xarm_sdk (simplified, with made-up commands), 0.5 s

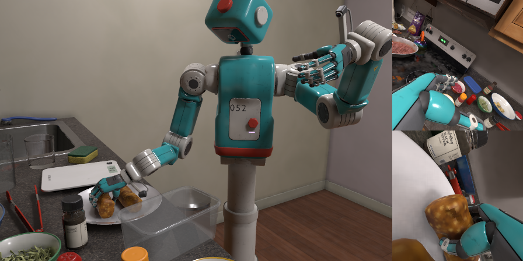R 253 -378 26, -6 -43 -90, 57 -76 32, 31, tips 11 9 82, 14 49 83, 3 52 83, -8 47 81, -18 48 72. L 430 80 413, -7 -97 -24, -98 2 20, 63, tips 10 8 81, 14 -69 82, 3 -70 83, -8 -70 80, -19 -69 68. Camera 1052 -32 455, -96 -11 -26, -11 99 0
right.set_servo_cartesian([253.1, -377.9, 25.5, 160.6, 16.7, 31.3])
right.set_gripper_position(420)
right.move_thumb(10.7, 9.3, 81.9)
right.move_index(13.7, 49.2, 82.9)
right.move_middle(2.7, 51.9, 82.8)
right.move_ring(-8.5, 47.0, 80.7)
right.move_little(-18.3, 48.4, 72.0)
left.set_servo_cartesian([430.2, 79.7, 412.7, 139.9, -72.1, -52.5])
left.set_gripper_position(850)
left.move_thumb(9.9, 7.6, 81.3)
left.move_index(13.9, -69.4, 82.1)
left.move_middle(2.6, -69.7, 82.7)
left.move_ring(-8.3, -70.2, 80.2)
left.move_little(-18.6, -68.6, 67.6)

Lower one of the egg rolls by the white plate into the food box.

right.set_servo_cartesian([265.9, -365.0, 80.1, 160.7, 16.7, 35.6])
right.set_gripper_position(218)
right.move_thumb(10.3, 12.6, 81.6)
right.move_index(13.7, 47.4, 82.5)
right.move_middle(2.7, 51.7, 82.8)
right.move_ring(-8.3, 45.4, 80.5)
right.move_little(-17.7, 46.8, 71.9)
left.set_servo_cartesian([430.1, 79.5, 412.7, 140.0, -72.1, -52.6])
